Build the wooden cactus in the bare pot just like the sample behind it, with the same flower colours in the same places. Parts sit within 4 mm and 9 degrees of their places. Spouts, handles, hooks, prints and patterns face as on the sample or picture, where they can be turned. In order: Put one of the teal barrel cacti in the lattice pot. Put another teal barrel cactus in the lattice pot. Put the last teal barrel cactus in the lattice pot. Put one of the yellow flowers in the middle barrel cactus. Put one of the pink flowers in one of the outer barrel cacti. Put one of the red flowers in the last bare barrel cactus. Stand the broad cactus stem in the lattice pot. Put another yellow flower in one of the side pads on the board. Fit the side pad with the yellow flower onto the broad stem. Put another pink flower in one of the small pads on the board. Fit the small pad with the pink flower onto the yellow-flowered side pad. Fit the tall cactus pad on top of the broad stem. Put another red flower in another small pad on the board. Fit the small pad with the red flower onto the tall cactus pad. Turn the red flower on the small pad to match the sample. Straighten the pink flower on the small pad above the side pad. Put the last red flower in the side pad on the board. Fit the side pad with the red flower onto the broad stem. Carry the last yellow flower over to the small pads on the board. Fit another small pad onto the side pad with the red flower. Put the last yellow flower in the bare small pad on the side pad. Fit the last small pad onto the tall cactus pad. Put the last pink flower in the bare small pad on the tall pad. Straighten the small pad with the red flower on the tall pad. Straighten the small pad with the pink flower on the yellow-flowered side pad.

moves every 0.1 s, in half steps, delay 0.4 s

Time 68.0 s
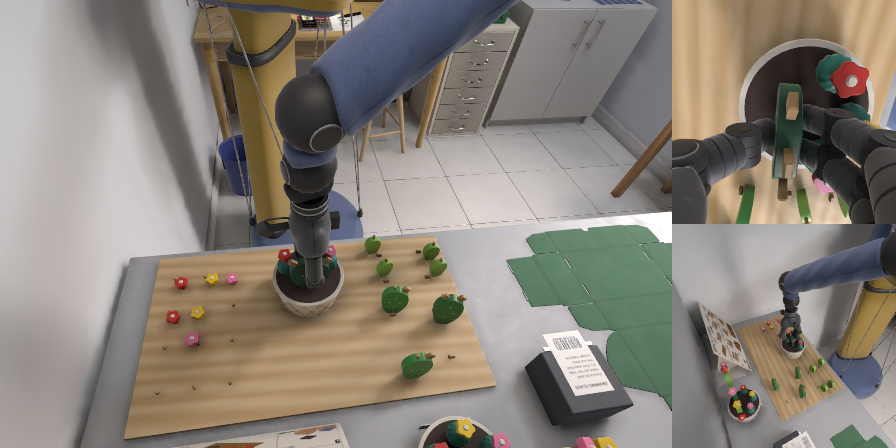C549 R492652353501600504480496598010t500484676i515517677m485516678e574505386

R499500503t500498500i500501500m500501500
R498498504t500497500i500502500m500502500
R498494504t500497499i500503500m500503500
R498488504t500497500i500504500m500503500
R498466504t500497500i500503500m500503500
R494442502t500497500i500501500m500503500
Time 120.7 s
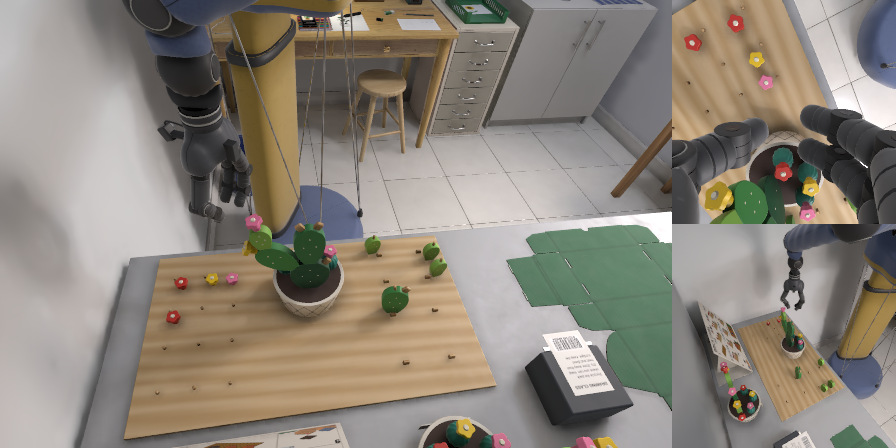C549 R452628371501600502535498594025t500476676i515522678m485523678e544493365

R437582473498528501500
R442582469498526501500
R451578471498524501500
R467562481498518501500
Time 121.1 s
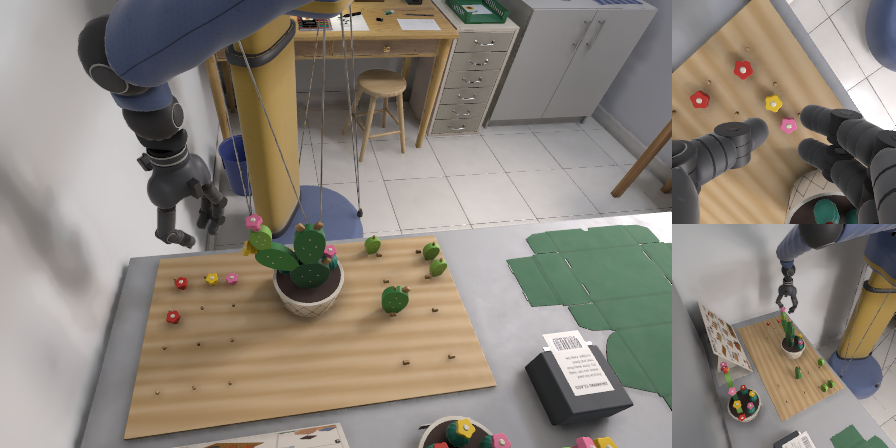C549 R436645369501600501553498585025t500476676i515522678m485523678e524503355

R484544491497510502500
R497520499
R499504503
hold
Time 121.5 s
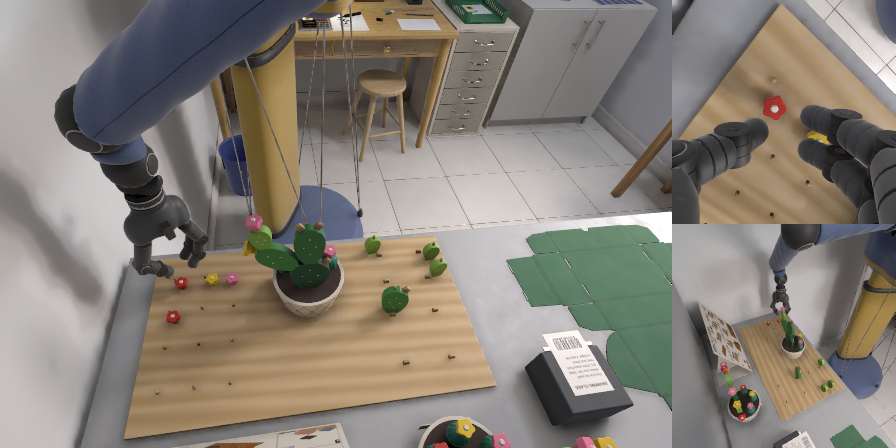C549 R422666361502600501570498571025t500476676i515522678m485523678e505510349

hold
R499512503
R501524504
R499526503500498500500
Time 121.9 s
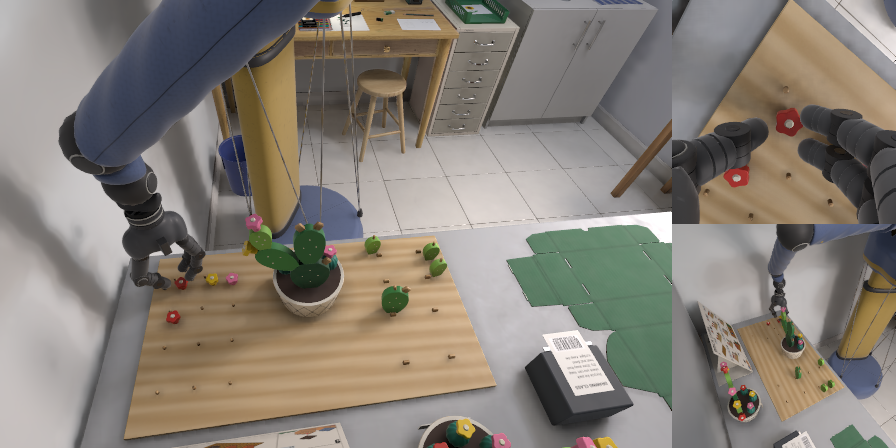C549 R421672360501600499574500568025t500476676i515522678m485523678e500512349

R501518502
R499508503
hold
hold
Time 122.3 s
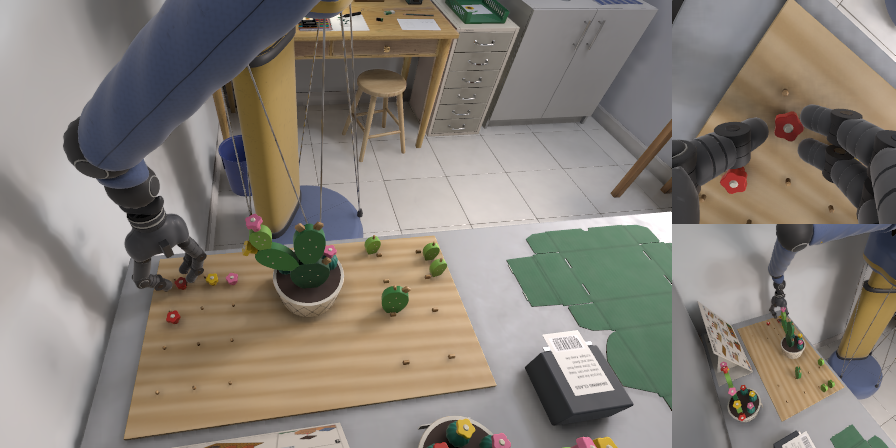C549 R421674360501600499574500568025t500476676i515522678m485523678e499513348

Rt500504500i500497500m500496500
R499498503
Rt500504500i500496500m500496500
Rt500504500i500496500m500495500
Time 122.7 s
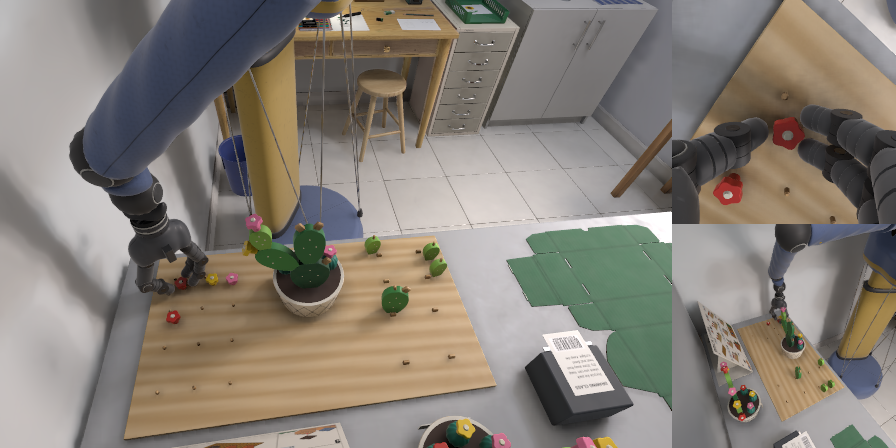C549 R421678360501600499573500568025t500476676i515522678m485523678e497514348

Rt500499500
Rt500501500i500501500m500499500
Rt500508497i500496498m500495498
Rt500517493i500490496m500490495
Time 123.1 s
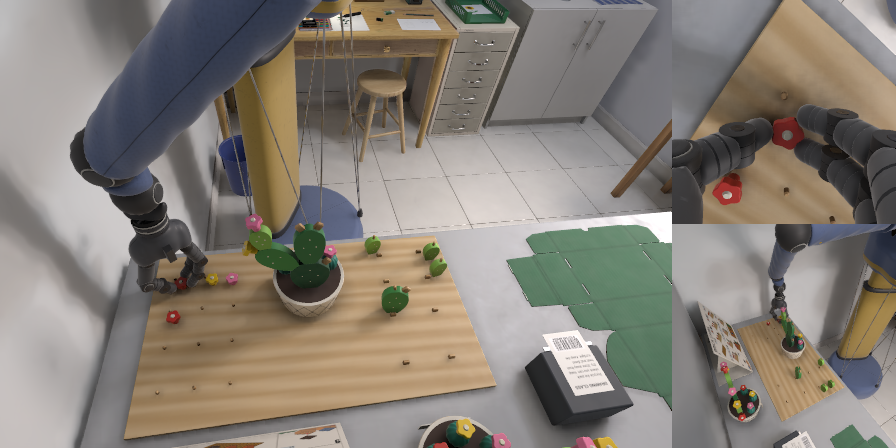C549 R421678360501600499573500568018t500479676i515519678m485520678e497514348

Rt500521490i500485494m500485493
Rt500519492m500484494
Ri500485494
hold
hold
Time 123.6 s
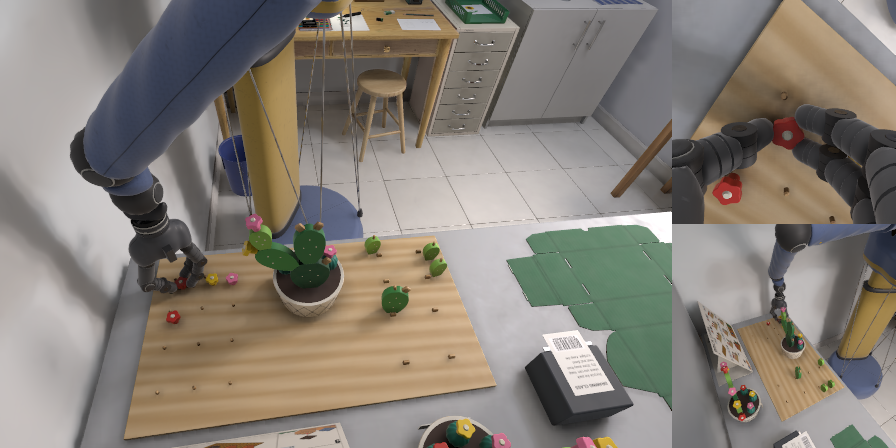C549 R421678360501600499573500568014t500482676i515518677m485518678e497514348

R505472507500498500500
R514446517500496500500
R535434537500492500500
R555438554502488499500
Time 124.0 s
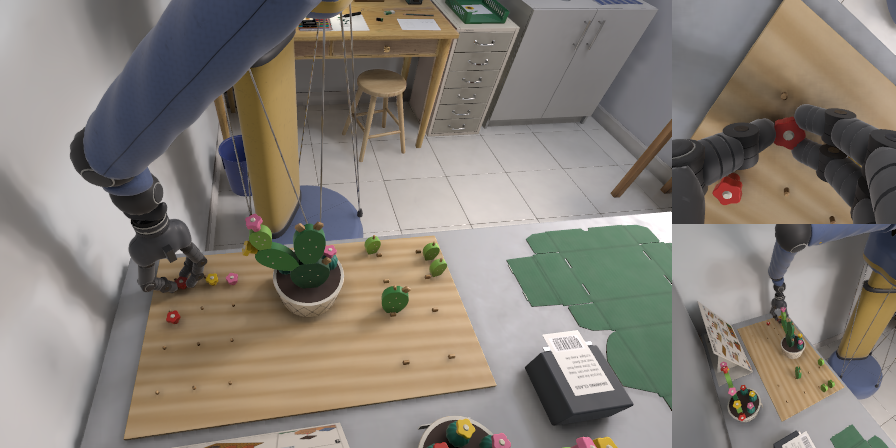C549 R421678360501600499573500568013t500483675i515517677m485518678e497514348

R571444563502486499500
R578454563502486499500
R584464561502486499500
R590472557501486497500
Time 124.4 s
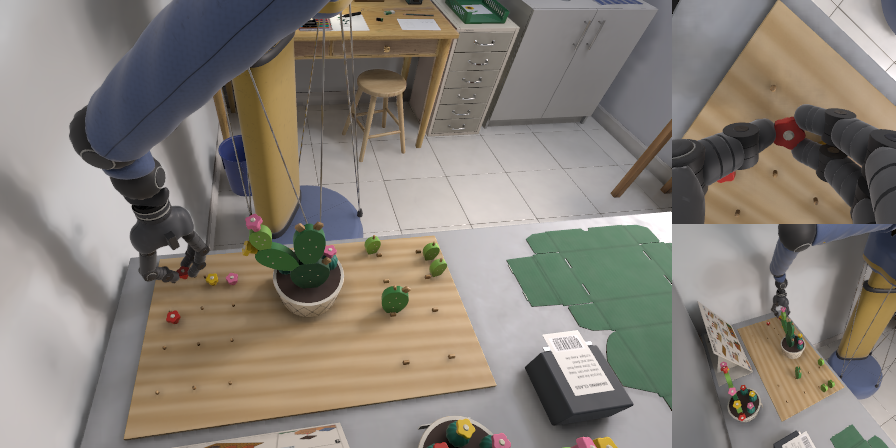C549 R424669363500600499571500571013t500483675i515517677m485518678e506511350

R594480552502486499500e586488533
R598486546502486499500
R602492541502486499500
R604498537503486498500
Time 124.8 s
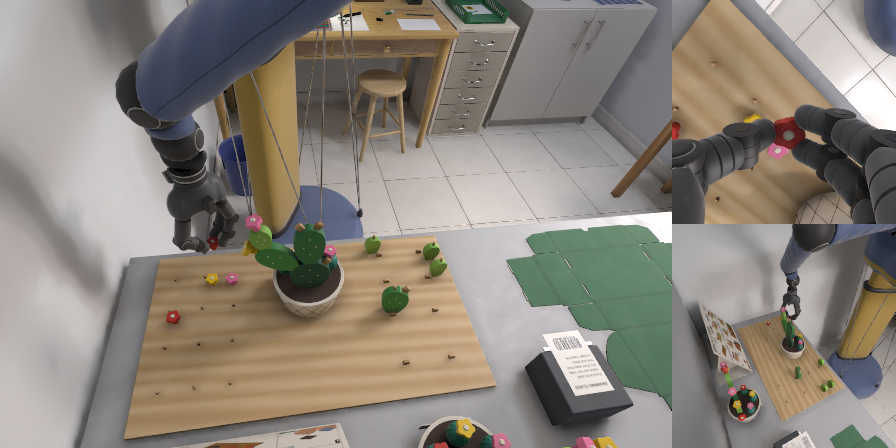C549 R441659376500600500563500578013t500483675i515517677m485518678e523505355

R602500531503486498500
R603500529502486499500
R606500524502486499500
R609500520502484499500
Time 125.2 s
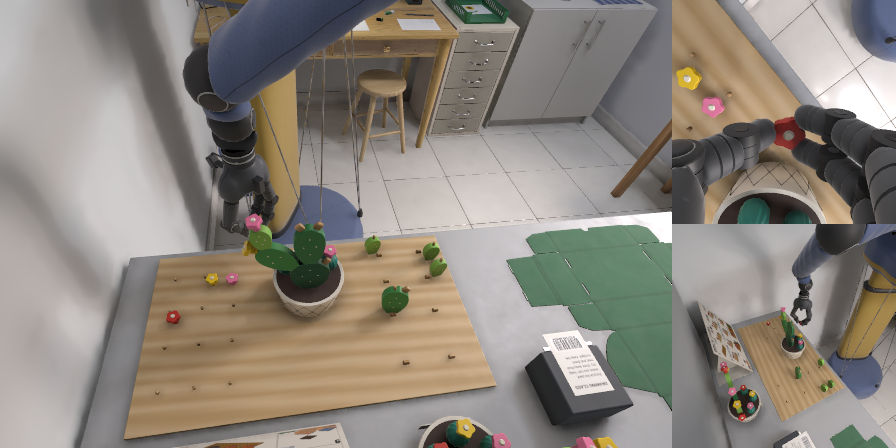C549 R459656385501600500556499583013t500483675i515517677m485518678e543501363

R610498514502484499500
R608496508502486499500e574468575
R608496501501486497500e565466572
R605494493501486497500e560466573
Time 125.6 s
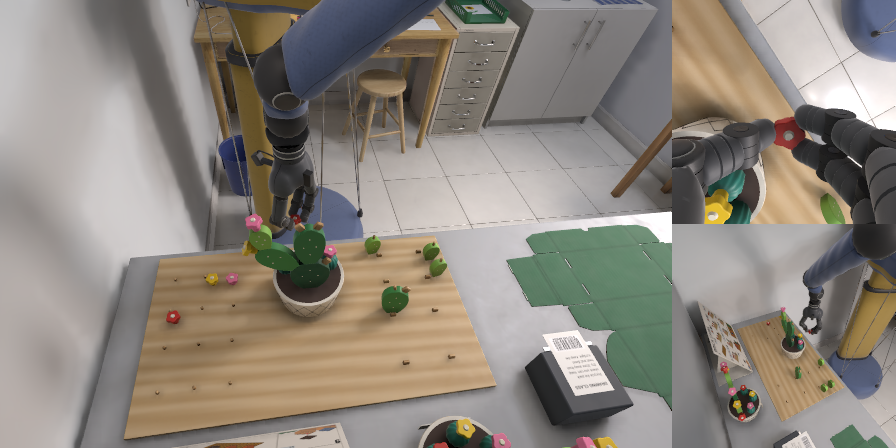C549 R484657391501600502545497589013t500483675i515517677m485518678e563497377

R602496485502486499500e553470570
R593500484500488500500
R562514488499492498500e540522550
R529526497499496498500e539552541
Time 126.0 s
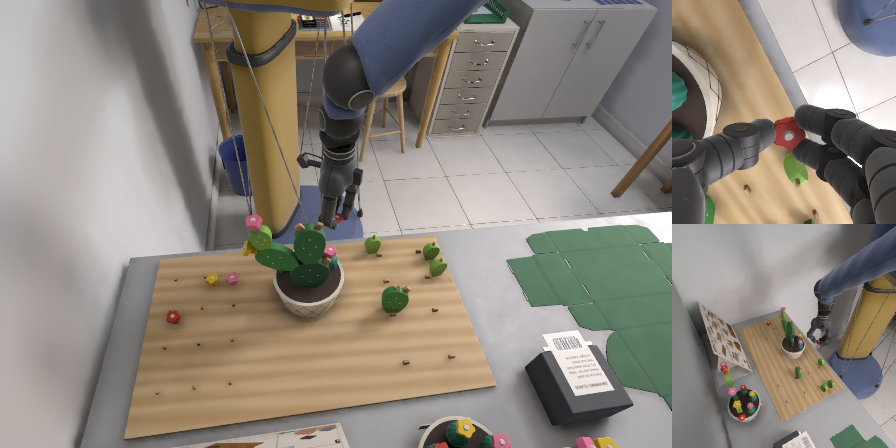C549 R507656393502600503535496594013t500483675i515517677m485518678e580490394

R507522500e522548521
Re505524504
R497498502
hold
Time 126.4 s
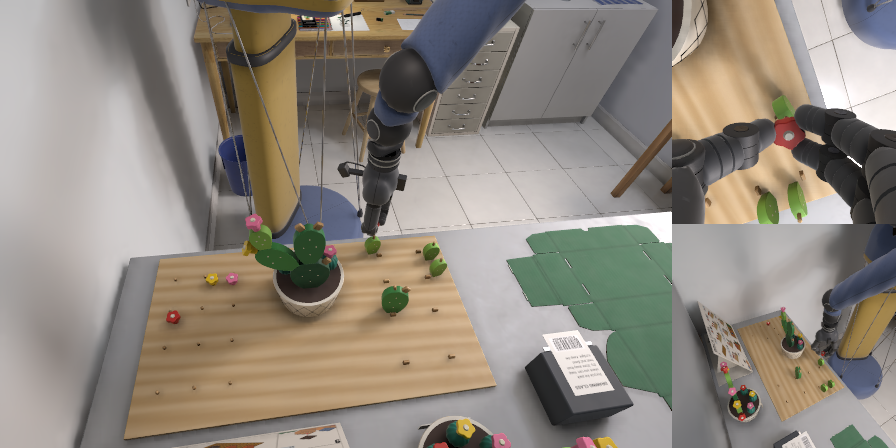C549 R525657390502600504527496596013t500483675i515518677m485518678e590487408

hold
hold
R497498502500498500500e506512505
R495498503e511522512
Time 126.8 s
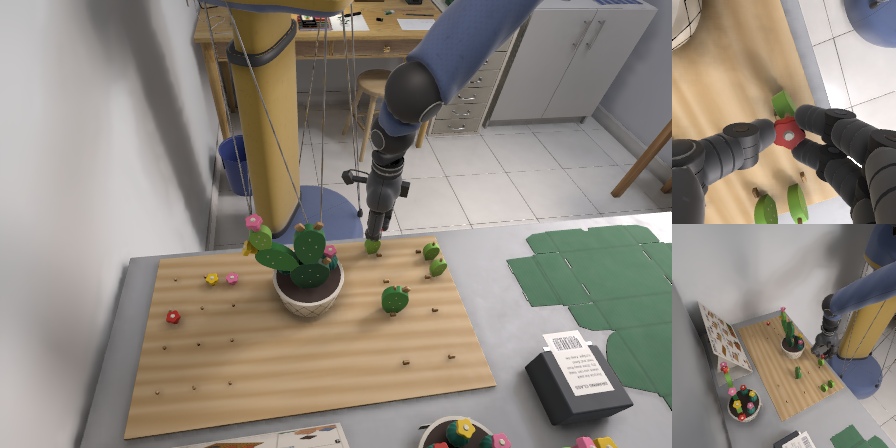C549 R527660389502600504526496596013t500483675i515518677m485518678e594493411

R495498503e505520507
Re501512502
Rt500517493m500484493
hold
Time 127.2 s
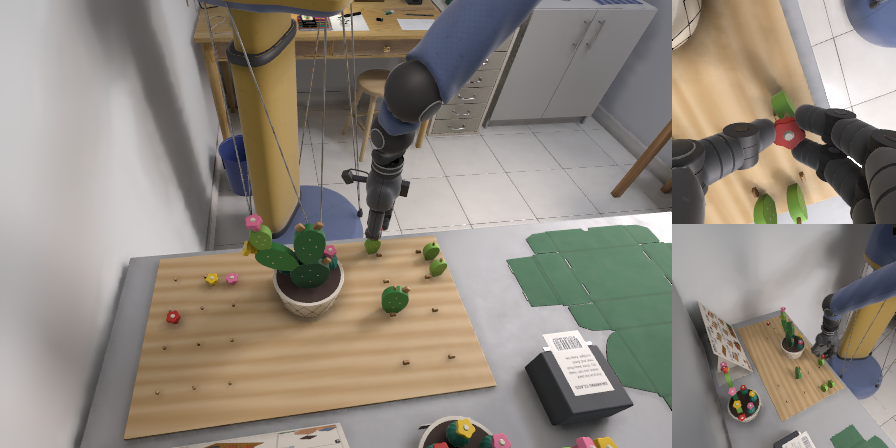C549 R527660389502600503526496597013t500483675i515518677m485517678e594493412

hold
R499500503e503518505
R499502503500498500500e510528515
R499502503e514536520
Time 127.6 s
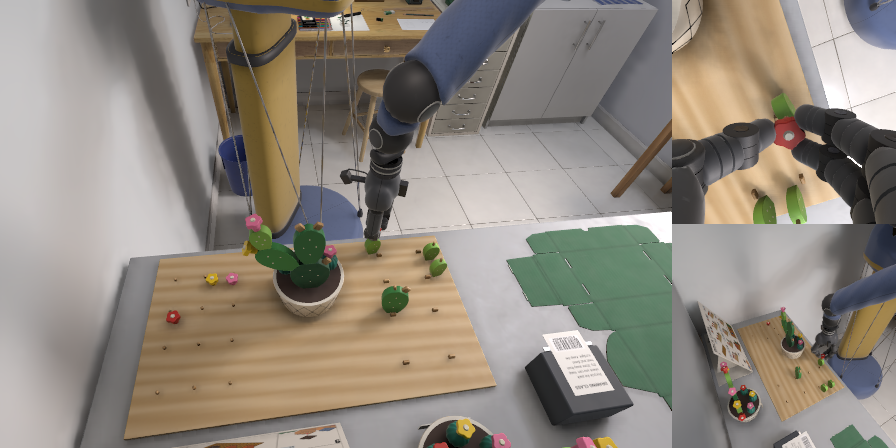C549 R527660389502600504526496597013t500483675i515518677m485517678e595495413

R498504504e514536520
R499508503e513538515
R498514504e512540514
R499514503e510544518
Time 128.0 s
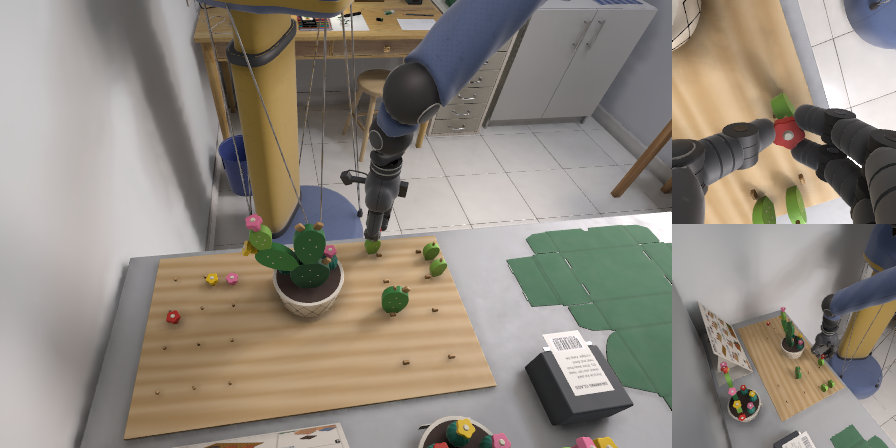C549 R527661389502600504525496597013t500482676i515517677m485517677e597498415

R499516503e511544519
R499508503e504530509
Re501512502
hold
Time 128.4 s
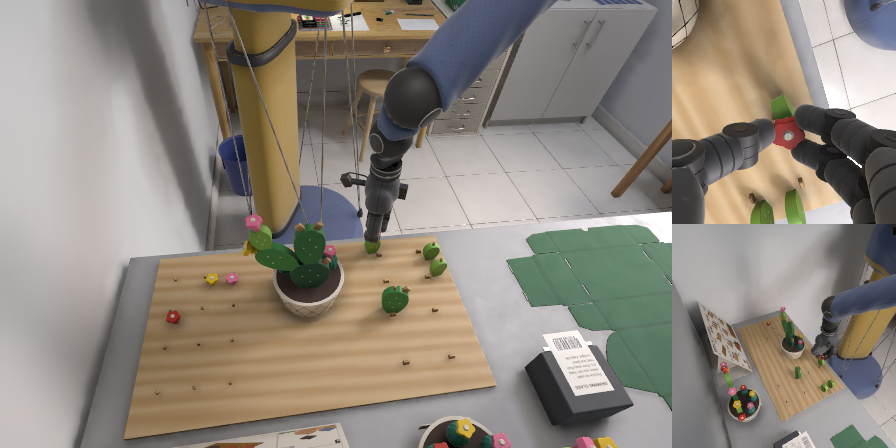C549 R527663389502600504525496597013t500482676i515517677m485517677e599504420

hold
Rt500513495i500490497m500489496
hold
Rt500512496m500490497
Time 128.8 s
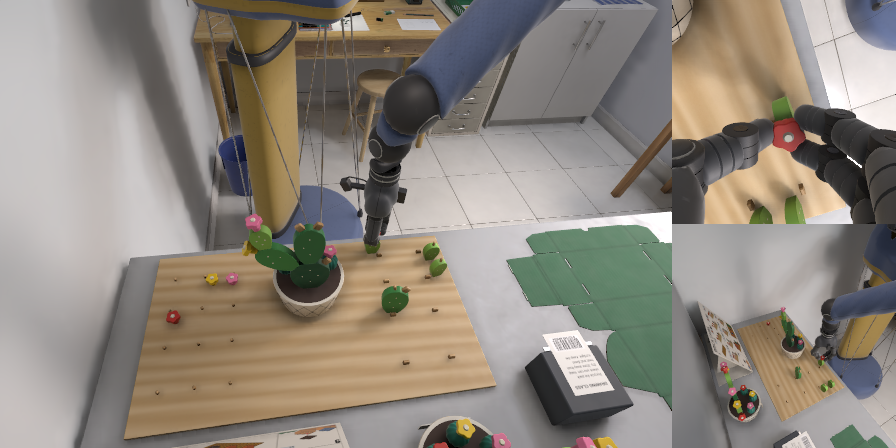C549 R527666390502600504525496597013t500482676i515517677m485516677e601510423

Rt500512495
hold
hold
Rt500509496i500492497m500492497
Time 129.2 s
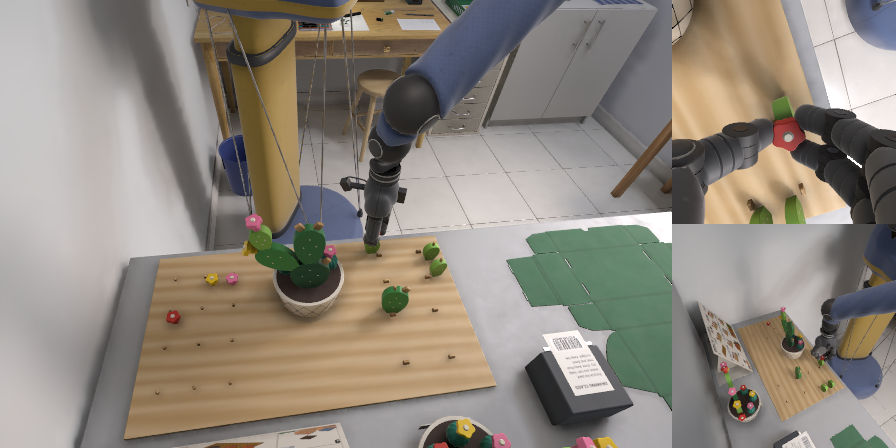C549 R527665389502600504525496597013t500482676i515518677m485516677e601510423

Rt500503499i500497499m500497499
Rt500499500i500501500m500501500
R498496504t500498500i500502500m500502500
Rt500497500i500503500m500503500
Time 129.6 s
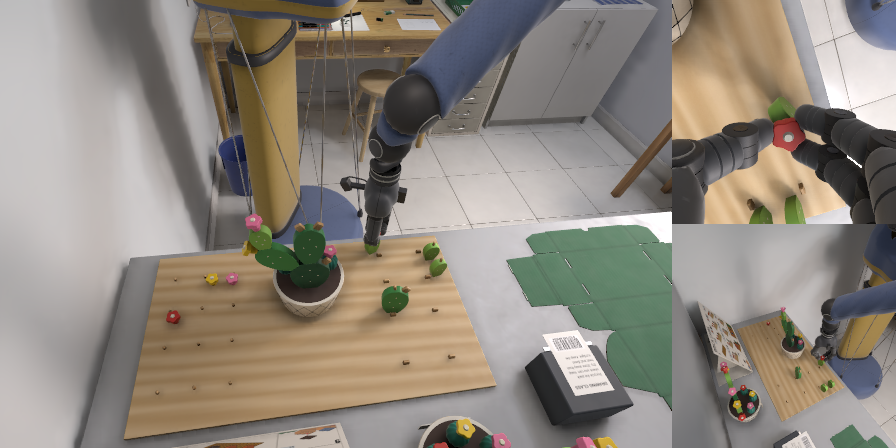C549 R527665389502600504525496597013t500482676i515518677m485517677e601510423

R499498503498498501500t500496500i500504500m500504500
R501510504497488507500t500495500i500506500m500506500
R502522506496476512500i500504500e535558575
R503526508497470517500t500497500e540584604
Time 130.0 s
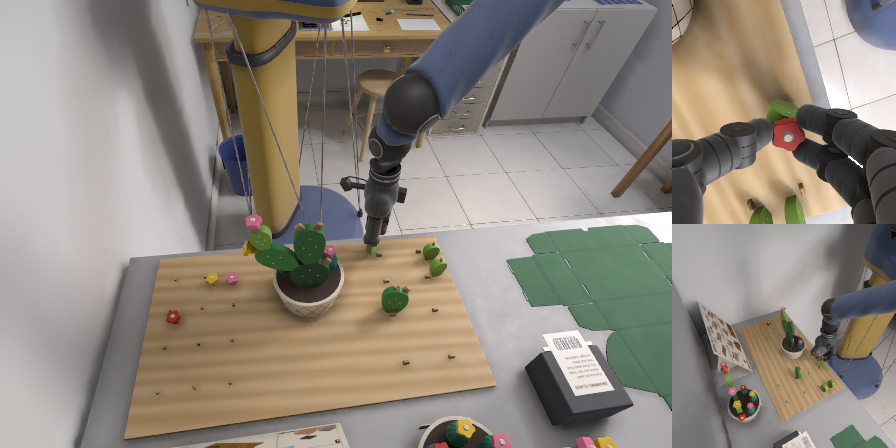C549 R527665390502600504525496597017t500480676i515519678m485519678e601510423

R504526509497468517500e533572596
R503526508497468517500e524552581
R501524504499470516500e517548571
R499514503500482510500e510530542
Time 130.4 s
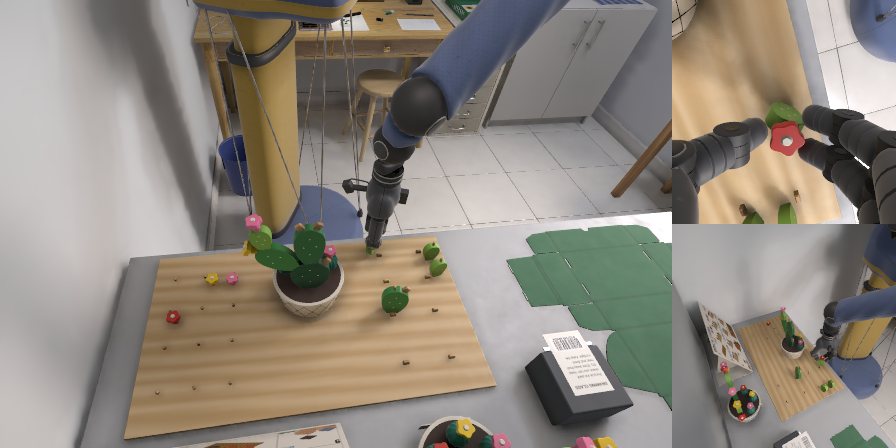C549 R527668390497600502516498599027t500475676i515524678m485524678e605515430

R499502503
hold
hold
Rt500503500i500497500m500497500
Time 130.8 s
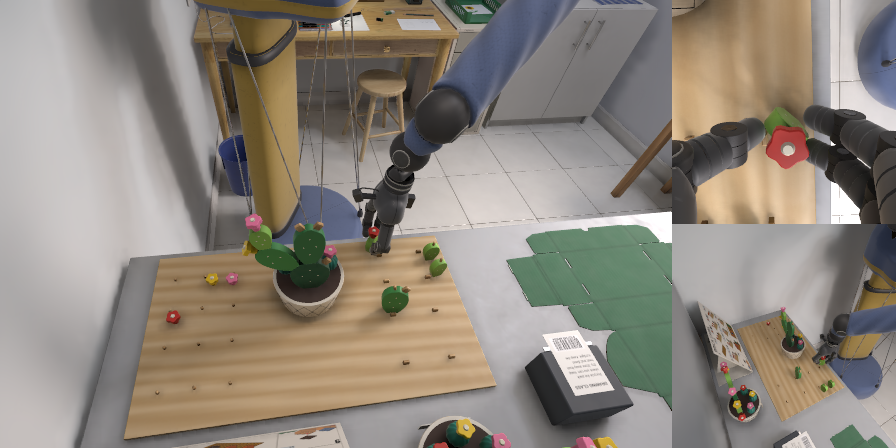C549 R527674391485599499493500600030t500473676i515525678m485525678e610527449

Rt500504500i500496500m500496500
Rm500496500
Rt500504500i500496500m500496500
Rt500504500i500496500m500496500
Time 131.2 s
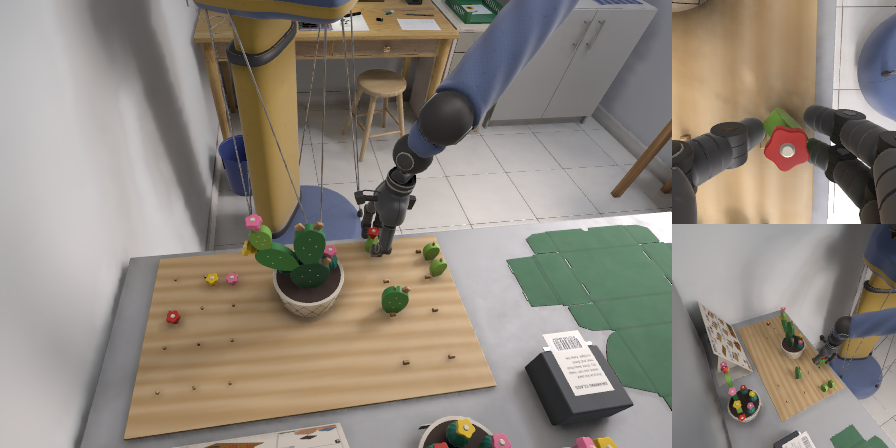C549 R527674391483599498491500600030t500473676i515525678m485525678e611528451

Rt500504500m500496500
Rt500504500i500496500m500496500
Rt500504500i500496500m500496500
Rt500504500i500496500m500496500
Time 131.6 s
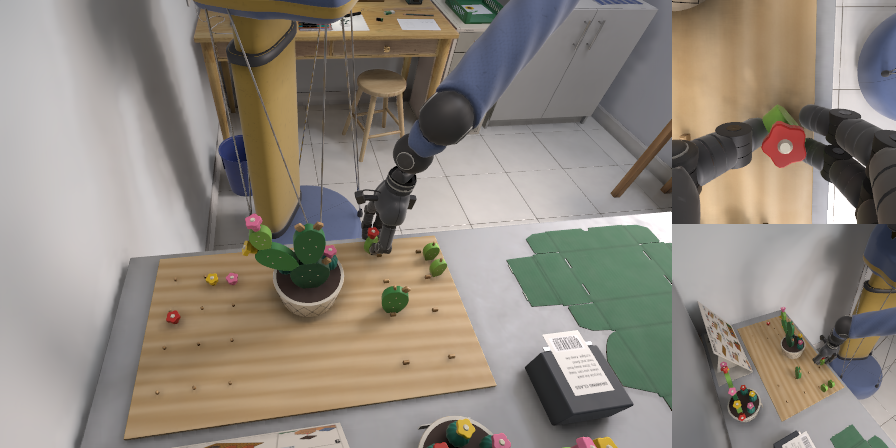C549 R528674391483599498491500600023t500477676i515521678m485522678e611528451

Rt500501500i500496500m500496500
Rt500499500i500501500m500495500
Rm500495500
Rm500495500
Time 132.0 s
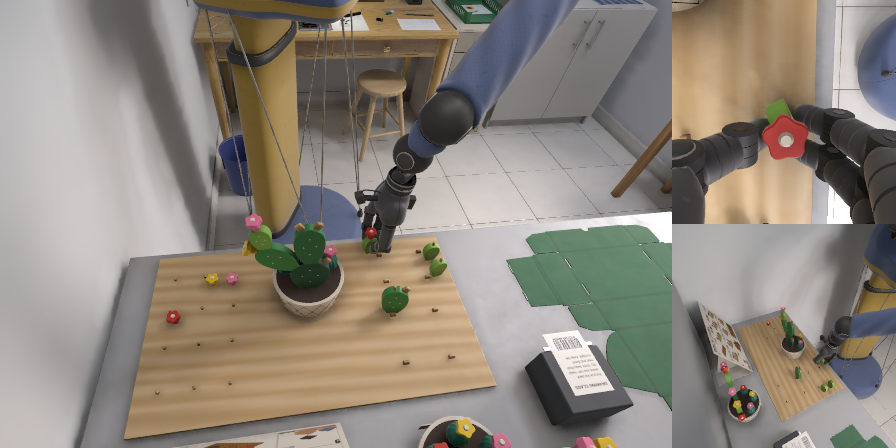C549 R527674391483599498491500600012t500482676i515516678m485516678e611528451

Rm500495500
Rt500506498i500495499m500497498
Rt500510496i500492497m500494497
hold
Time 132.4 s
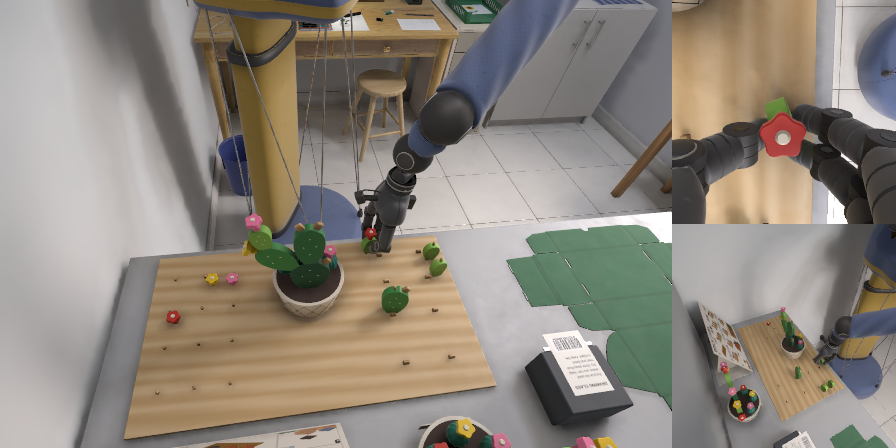C549 R527674391483599498491500600010t500482677i515516678m485513678e611528451

Rt500509497i500491497m500496498
Rt500510496i500490496m500495498
Rt500512495i500488495m500494497
Ri500487495
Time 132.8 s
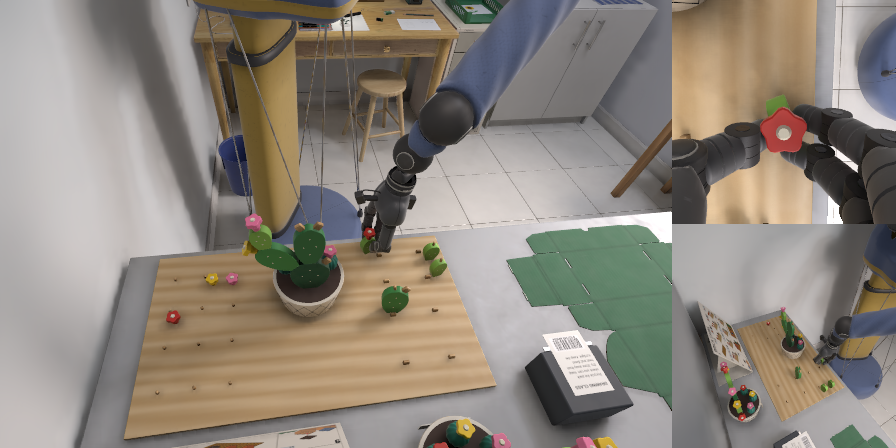C549 R527674391483599498491500600006t500484676i515516678m485508677e611528451

Rt500509496i500490496m500496498
Rt500503499i500497499m500499500
Rt500499500i500501500m500501500
Rt500498500i500502500m500503500
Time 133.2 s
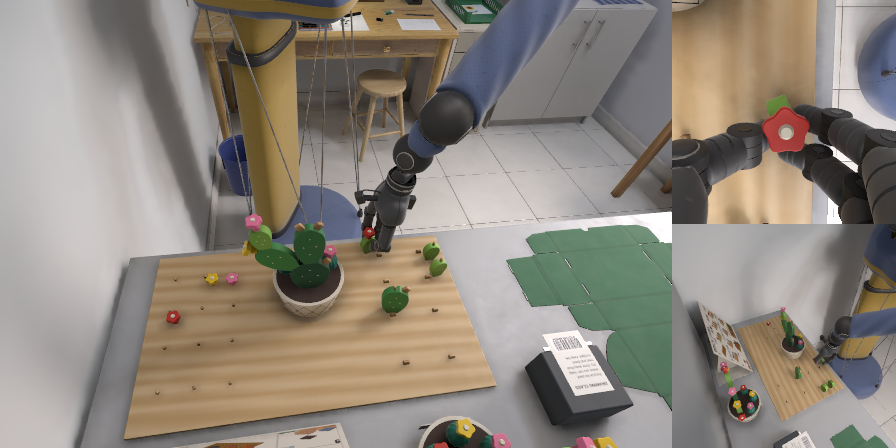C549 R527674391483599498491500600002t500486675i515515678m485505676e611528451

Rt500497500i500503500m500504500
Rt500496500i500504500m500505501
Rt500490501i500509500m500516502
Rt500492501i500506500m500516502
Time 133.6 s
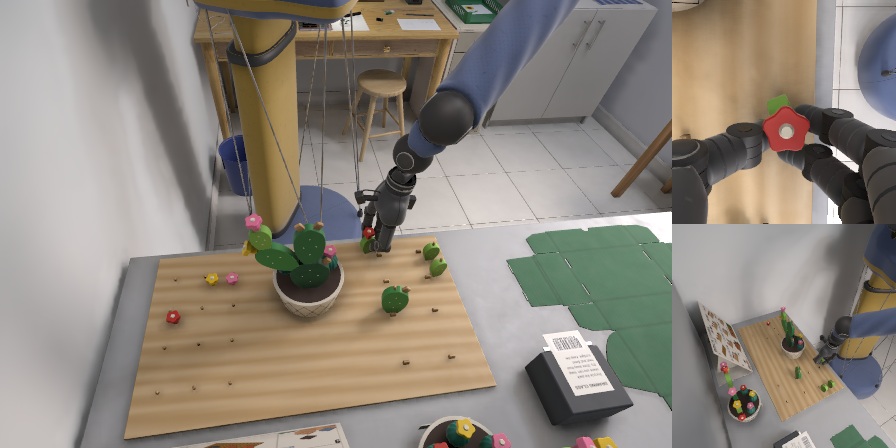C549 R527674391483599498491500600004t500485676i515517678m485505676e611528451

hold
Rt500498500i500501500
Rm500503500
Rt500499500
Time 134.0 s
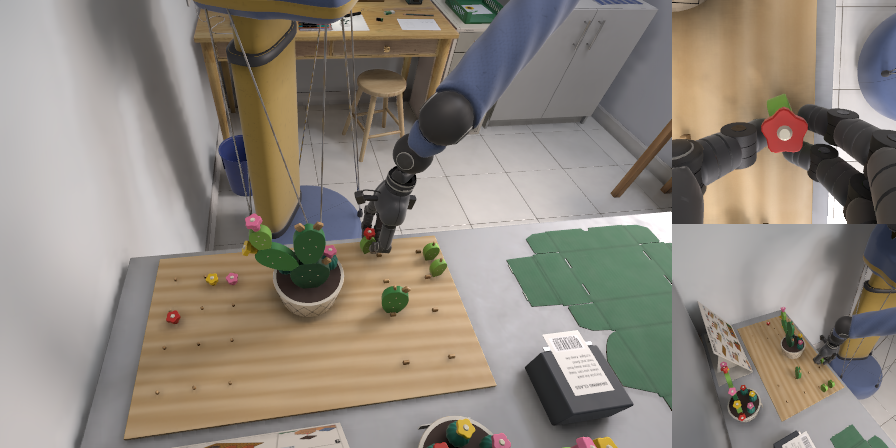C549 R527674391483599498491500600012t500481676i515520678m485510676e611528451

hold
hold
R497498502500490500500
R494498502500480500500
R491498504500472500500
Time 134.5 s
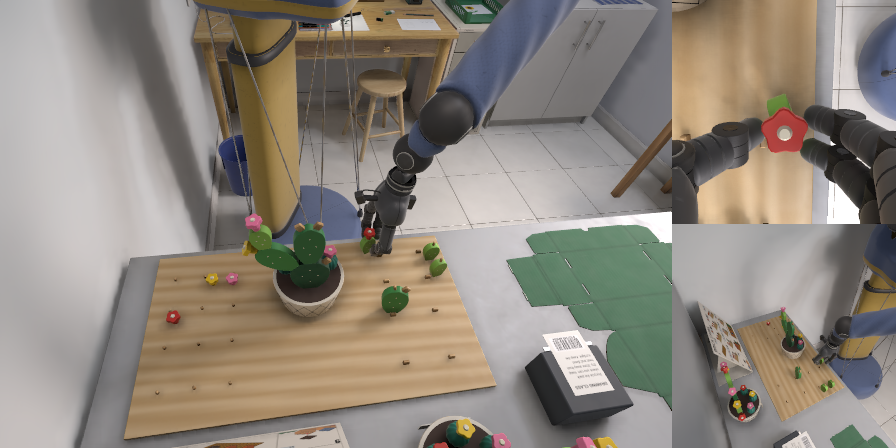C549 R527674391483599498491500600029t500474676i515525678m485525678e611528451

R491496504499468498500
R490496502499466498500
R490496502498466501500
R491498501498472501500
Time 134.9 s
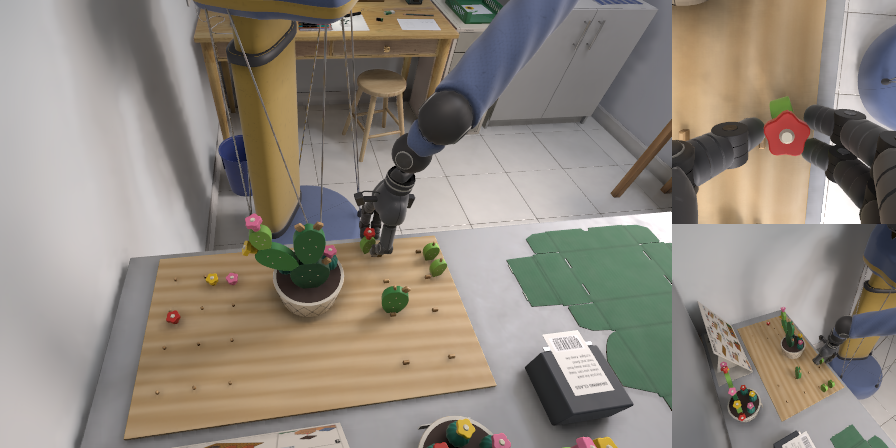C549 R527674390484599497481500598030t500473676i515525678m485526678e611529452

R494498502500478500500
R495498503500488500500
hold
R498496501
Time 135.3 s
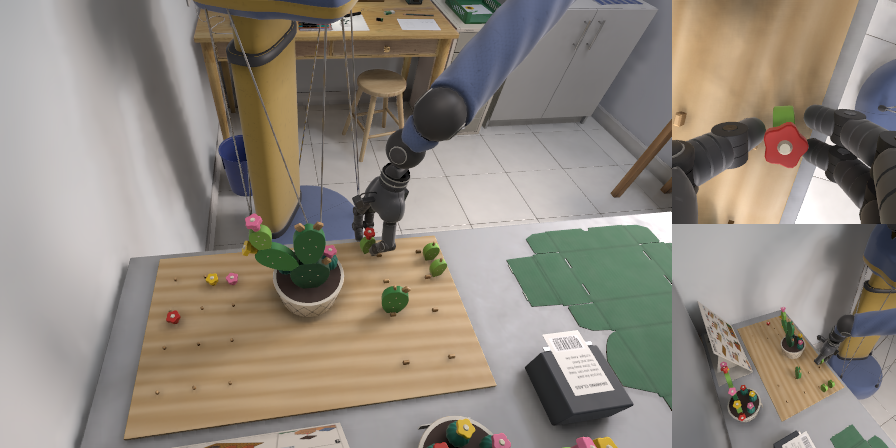C549 R525674391485599492458500591030t500473676i515525678m485526678e611534456

hold
hold
hold
Rt500505500i500495500m500495500
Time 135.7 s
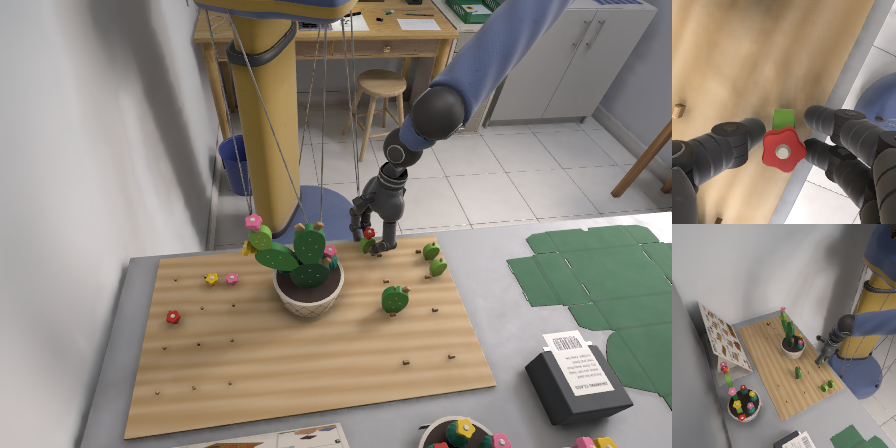C549 R524674391485599491451500587030t500473676i515525678m485526678e611536458

hold
Rt500505500
Rt500505500i500495500m500495500
Rt500505500i500495500m500495500
Rt500505500i500495500m500495500
Rt500500501i500495500m500495500
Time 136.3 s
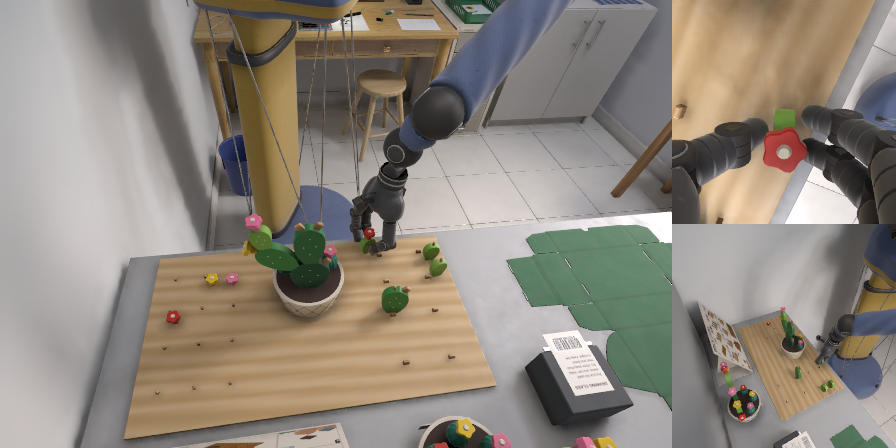C549 R524674390485599491451500587023t500477676i515522678m485522678e611535458

Rt500504498i500497499m500497499
R499498503t500513494i500492496m500492496
Rt500521490i500487494m500487494
Rt500521491i500485494m500485494
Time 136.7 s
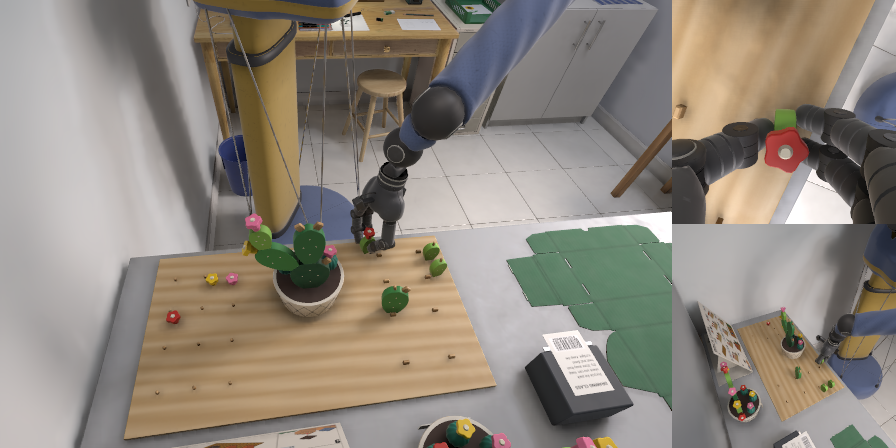C549 R524674390485599491451500587014t500482677i515518678m485518678e611535458

Ri500485494m500485494
hold
Rt500519491
hold
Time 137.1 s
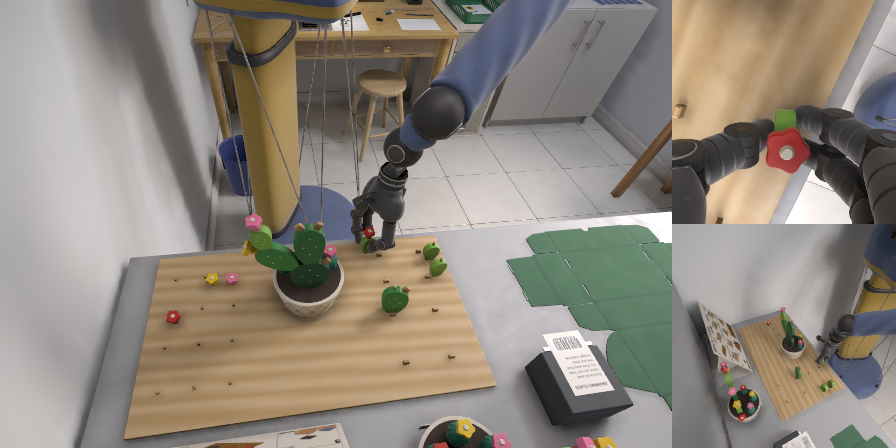C549 R524674391485599491451500587011t500483676i515516678m485516678e612535458

R498482501
R496458501501502497500
R489430495502504492500
R481408486504508485500
R472398478505510482500e472402383
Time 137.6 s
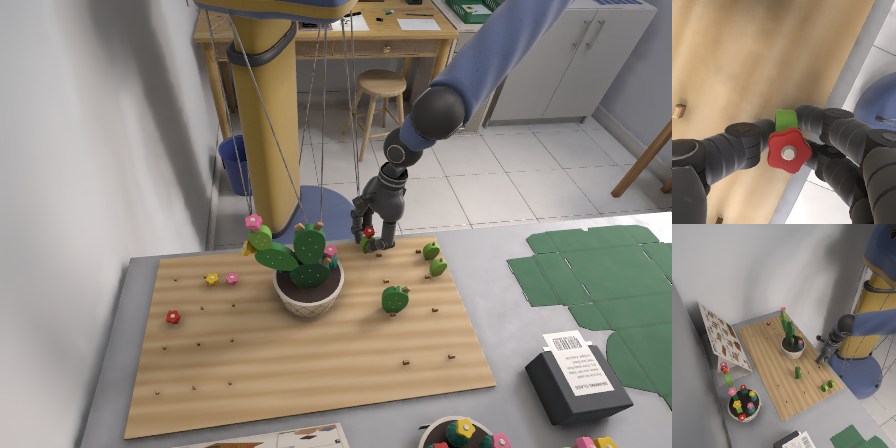C549 R524674391485599491451500587010t500484676i515516678m485516678e612535458

R467396474506512481500
R465396473506512481500
R462400473508510480500
R457400469508510480500
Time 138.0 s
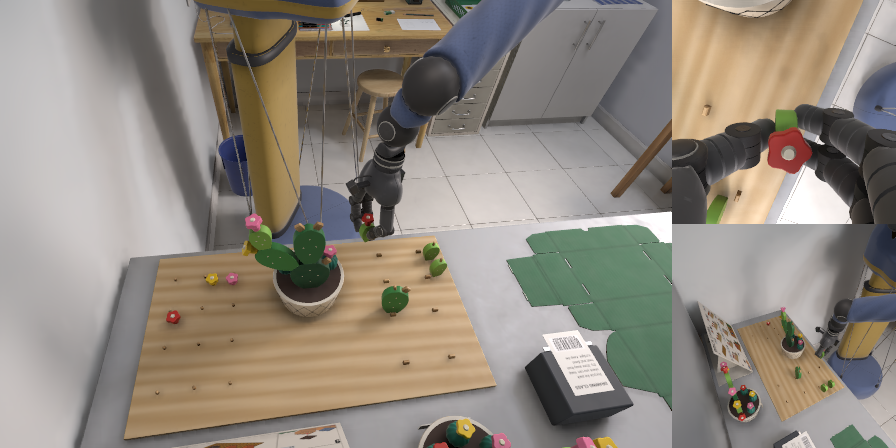C549 R522659389492599493455503589010t500484676i515516678m485516678e611525449

R451404464509510482500
R444410458509512482500
R439418455509512482500
R433426449509510482500
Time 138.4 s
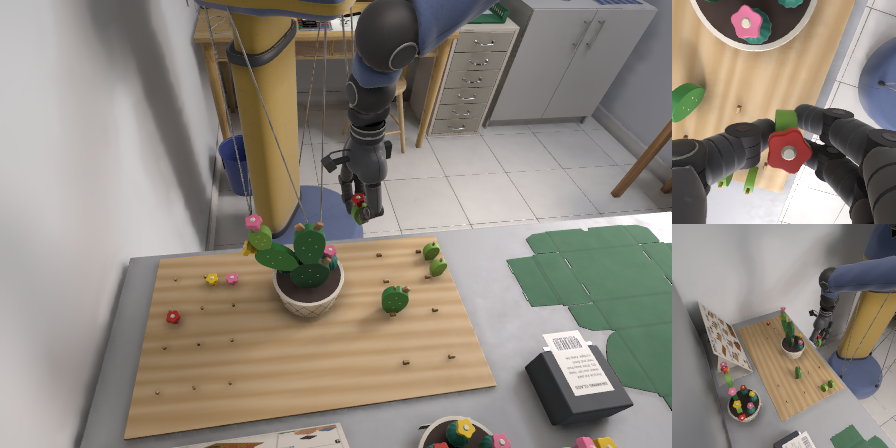C549 R516640384504600497462504592010t500484676i515516678m485516678e601503423

R427434444507510483500
R423442442507510483500
R421450438510510483500
R419460437510510483500
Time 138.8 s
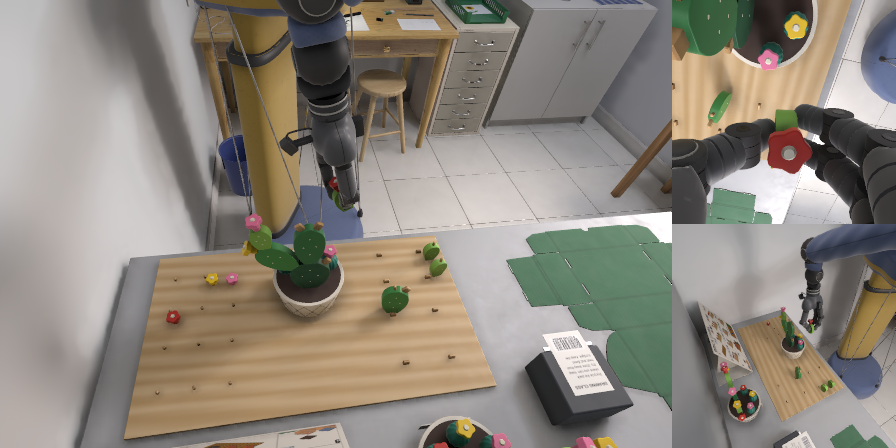C549 R504620374519598503471503596010t500484676i515516678m485516678e582485398

R421470435510510483500e364484419
R441488451507508485500e380474440
R477512474504506492500e416470466
R503520493e455472488
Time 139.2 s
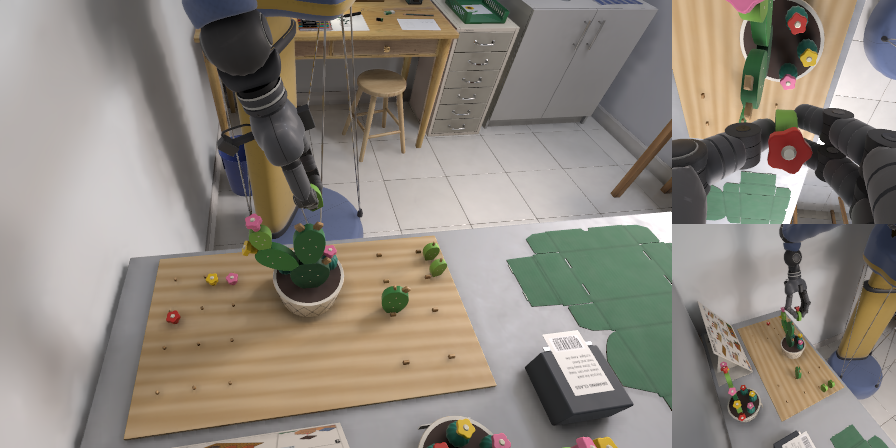C549 R489609361531595508478499598010t500484676i515516678m485516678e557476377

R508510502
hold
hold
hold
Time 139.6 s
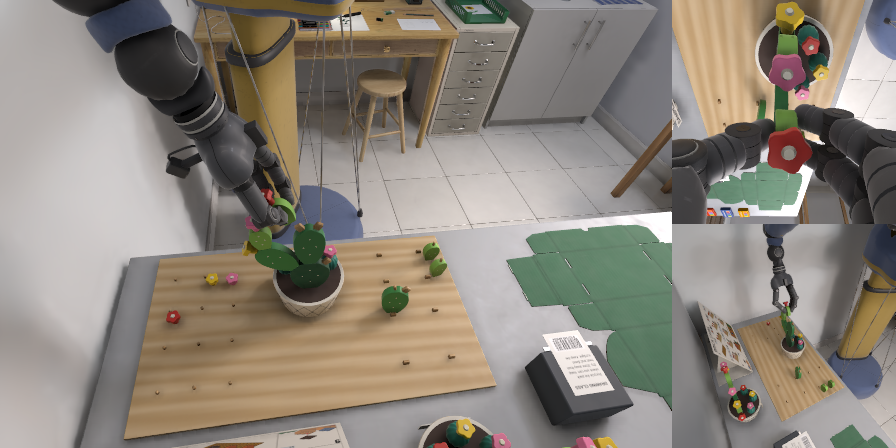C549 R480609352540591511483495598010t500484676i515516678m485516678e534470365

R497498502499500498500
Re486494490
R501500504500500500500e484490491
R503504505503498501500e481486494
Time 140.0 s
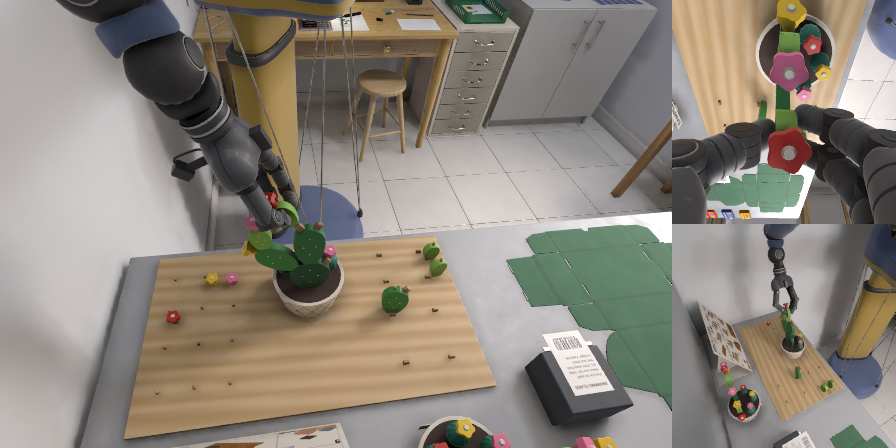C549 R481610352540591511483496598010t500484676i515516678m485516678e532468365

R503508505e481486496
R504504502e478486496
R504504502e478484496
R503506505e481488496
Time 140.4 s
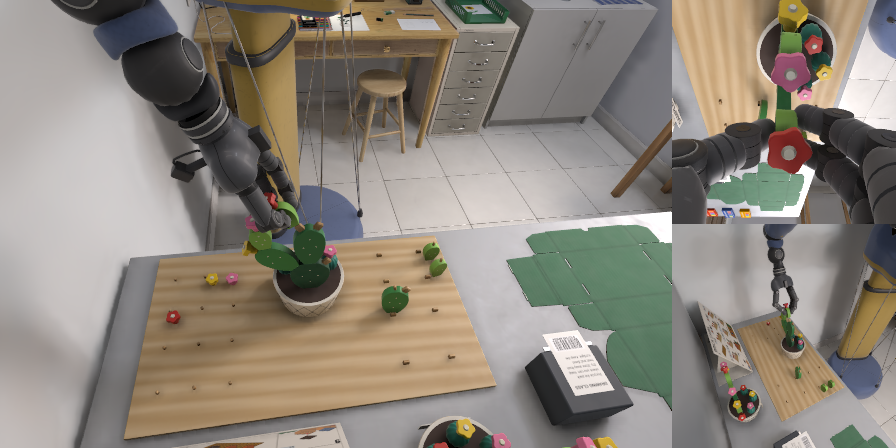C549 R481611352540591511483496598010t500484676i515516678m485516678e531466364

Re486494497
hold
R501502502
hold
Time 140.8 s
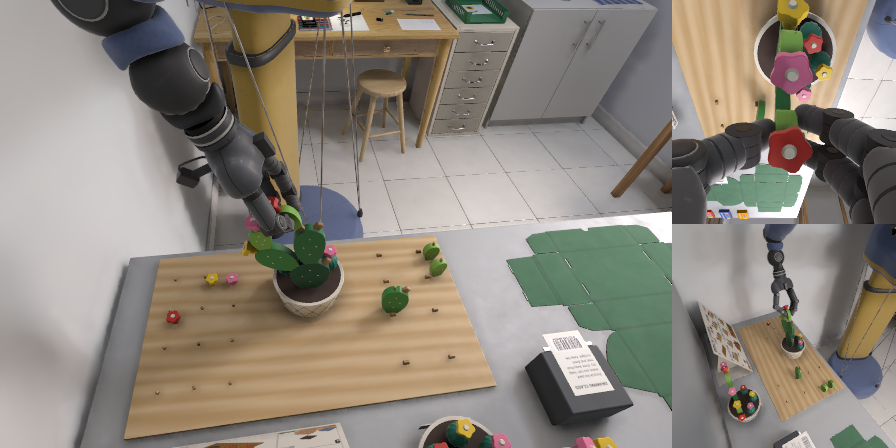C549 R482612352540591512482495598010t500484676i515516678m485516677e527462364

hold
hold
R505504504499500503500e497498499
R511510505501498504500t500518492i500484493e497490502
